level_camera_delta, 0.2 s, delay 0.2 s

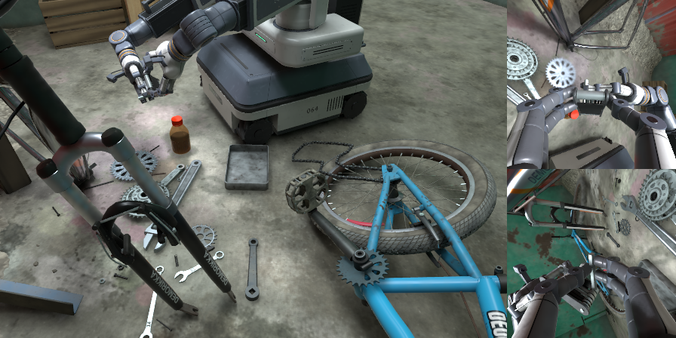R -318 532 938, 44 26 -86, 5 95 31, 1, tips 0 -8 145, 12 10 146, -12 11 146. L -283 476 910, -64 69 32, -39 -66 65, 36, tips 0 26 145, 12 -28 146, -12 -28 146. Camera 821, 0 66 75, 100 0 0

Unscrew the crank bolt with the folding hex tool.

R500505506507513488499t500528482i500475487m500473485 L500500500500500500485t500467485i500527491m500528490
